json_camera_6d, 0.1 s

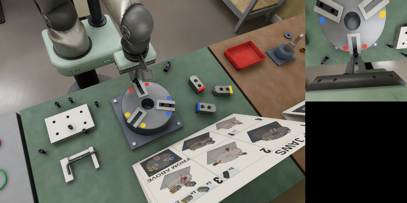R -60 -87 610, -11 38 92, -89 36 -26, 11. Base. Camera 618, 9 -44 -89
{"arm": {"position": [-0.060, -0.087, 0.610], "rotation": [0.432, 0.850, -0.301, -0.895, 0.364, -0.259], "gripper": 0.011}, "base": [0.000, 0.000, 0.000]}

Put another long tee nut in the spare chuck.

{"arm": {"position": [-0.059, -0.085, 0.609], "rotation": [0.438, 0.829, -0.347, -0.895, 0.363, -0.262], "gripper": 0.000}, "base": [0.000, 0.000, 0.000]}
